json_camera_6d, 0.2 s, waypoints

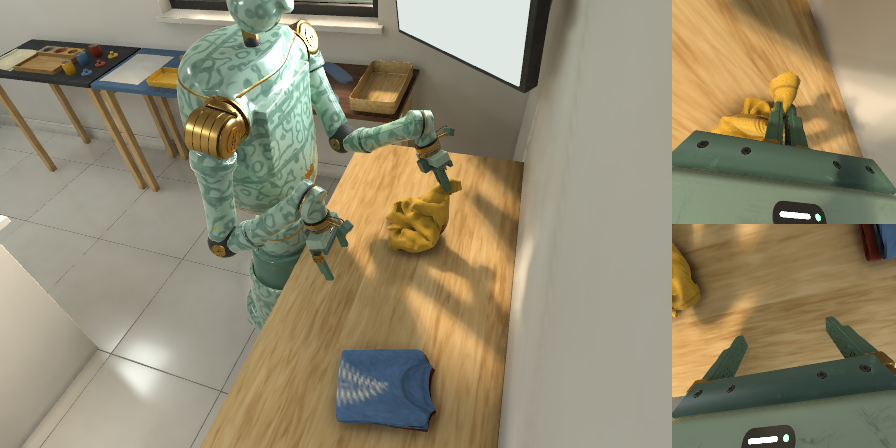R 2 92 1153, 33 73 60, -33 68 -65, 110. L 322 -111 1277, 46 76 45, 30 34 -89, 5. Base. Camera 1015, -9 -70 -71
{"right": {"position": [0.002, 0.092, 1.153], "rotation": [0.887, -0.018, -0.461, -0.326, 0.682, -0.654], "gripper": 0.110}, "left": {"position": [0.322, -0.111, 1.277], "rotation": [0.834, -0.547, 0.073, 0.302, 0.341, -0.890], "gripper": 0.005}, "base": [0.000, 0.000, 0.000]}

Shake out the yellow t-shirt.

{"right": {"position": [0.002, 0.093, 1.153], "rotation": [0.888, -0.018, -0.460, -0.326, 0.682, -0.654], "gripper": 0.110}, "left": {"position": [0.316, -0.119, 1.276], "rotation": [0.768, -0.612, 0.189, 0.419, 0.258, -0.871], "gripper": 0.003}, "base": [0.000, 0.000, 0.000]}
